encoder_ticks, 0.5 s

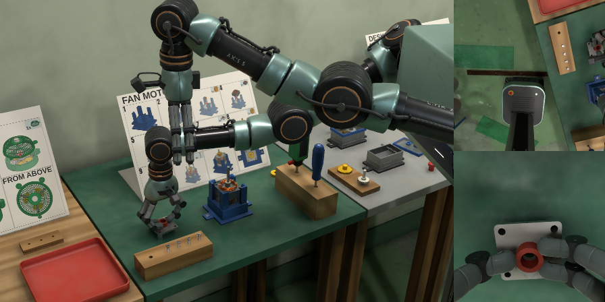R joints 52 2 35 1 -87 -27, 659 -263 23, 0 0 -100, 91 42 0, 17, tips 0 -19 130, 12 15 131, -12 15 131. L joints 95 -24 22 2 -115 115, 638 -15 406, 0 -1 -100, 1 -100 1, 126, tips 0 75 145, 12 -74 147, -12 -74 147. Torso joints 770. Base. Camera 745 1022 964, -17 -85 -49, -98 18 1
2639,2075,2449,2063,1059,1745,17,0,-19,130,12,15,131,-12,15,131,3124,1780,2293,2074,738,3359,126,0,75,145,12,-74,147,-12,-74,147,770,0,0,2048

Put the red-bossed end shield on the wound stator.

2631,2075,2483,2064,1032,1745,1,0,-10,125,12,6,127,-12,7,127,3123,1780,2296,2073,736,3359,126,0,75,145,12,-74,147,-12,-74,147,770,0,0,2048
